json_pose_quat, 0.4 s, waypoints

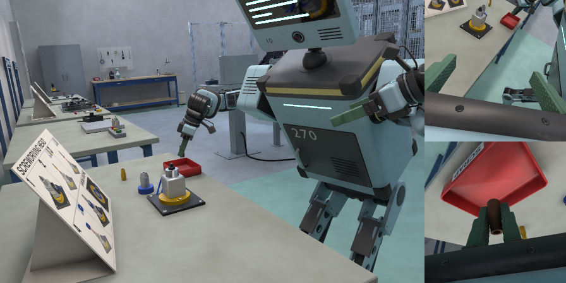R 335 -472 83, 32 -27 -91, 64 77 0, 18. L 328 224 296, 15 -89 -42, -97 -21 9, 110. Base. Camera 1000 614 432, -59 -77 -24, -78 62 -7
{"right": {"position": [0.335, -0.472, 0.083], "rotation": [0.199, 0.332, 0.919, -0.073], "gripper": 0.018}, "left": {"position": [0.328, 0.224, 0.296], "rotation": [0.366, 0.670, -0.512, 0.393], "gripper": 0.110}, "base": [0.000, 0.000, 0.000]}

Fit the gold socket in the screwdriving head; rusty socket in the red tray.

{"right": {"position": [0.337, -0.471, 0.076], "gripper": 0.000}, "left": {"position": [0.329, 0.224, 0.296]}}
